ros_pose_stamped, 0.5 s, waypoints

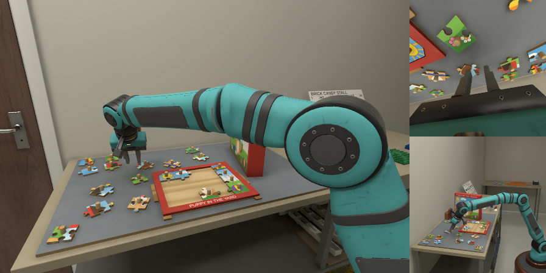R 666 690 65, 45 7 -89, -18 98 -1, 28. Camera -70 429 400, 95 0 -31, 0 -100 1
pose: {position: {x: 0.6656, y: 0.6898, z: 0.0654}, orientation: {x: -0.087, y: 0.969, z: 0.017, w: 0.231}}
gripper: {position: 0.0285}

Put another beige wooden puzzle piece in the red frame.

pose: {position: {x: 0.7358, y: 0.8864, z: 0.0641}, orientation: {x: -0.266, y: 0.910, z: 0.087, w: 0.305}}
